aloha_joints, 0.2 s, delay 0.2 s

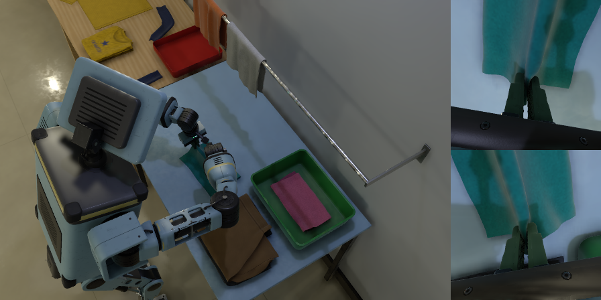R joints 100 8 -107 79 78 -68 -19, 506 -3 76, 12 1 -99, 99 7 12, 7. L joints 73 38 -70 99 57 -88 -30, 492 193 74, 11 0 -99, -99 -6 -11, 7. Torso joints 467. Base. Camera 51 -832 1730, 27 47 -84, 86 -51 -1
[1.270, 0.657, -1.217, 1.727, 0.991, -1.528, -0.531, 0.06, 1.748, 0.146, -1.870, 1.386, 1.362, -1.191, -0.326, 0.06, 0.467, 0.000, 0.000, 0.000]

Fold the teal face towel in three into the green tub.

[1.351, 0.680, -1.171, 1.845, 1.042, -1.643, -0.476, 0.04, 1.867, 0.195, -1.833, 1.517, 1.403, -1.257, -0.271, 0.04, 0.467, 0.000, 0.000, 0.000]
